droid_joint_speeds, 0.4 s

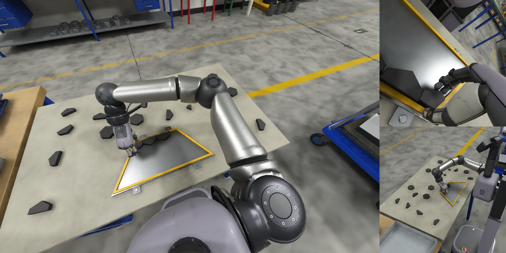R joints 96 10 86 85 -51 -91 -94, 369 97 25, 8 -2 -100, -98 19 -8, 32, tips 12 16 105, 20 59 105, 6 62 106, -8 36 47. Torso joints 673. Base. Head -21 58. Camera 116 -25 471, 50 -19 -85, -36 -93 0

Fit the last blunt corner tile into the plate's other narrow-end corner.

[0.00, 0.00, 0.00, 0.00, 0.00, 0.00, 0.00, 0.53, 0.000, 0.003, 0.000, 0.000, 0.008, 0.000, 0.000, 0.003, 0.000, 0.000, -0.004, 0.015, 0.000, 0.000, 0.000, 0.000, 0.00, 0.00]
